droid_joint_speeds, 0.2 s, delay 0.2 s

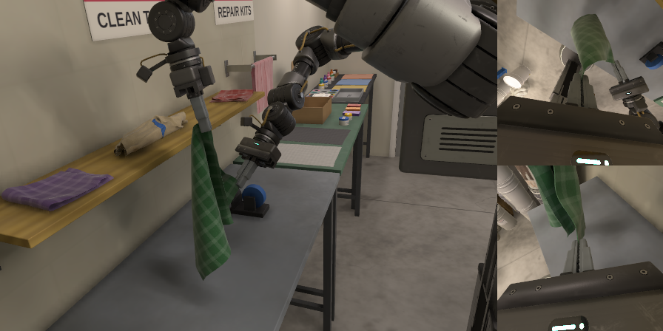R joints 85 30 -120 112 -5 -17 -100, 508 -9 238, 29 75 -59, 94 -34 4, 2. L joints 124 9 -123 90 -67 46 6, 511 119 427, -22 0 -98, 32 -94 -8, 2. Torso joints 939. Base. Camera 128 759 637, 38 -84 -38, -92 -38 -8

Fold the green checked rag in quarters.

[0.19, -0.02, -0.02, 0.10, -0.29, -0.02, 0.24, 1.00, 0.05, -0.08, -0.12, 0.05, 0.11, -0.06, -0.62, 1.00, 0.000, 0.000, 0.000, 0.00]
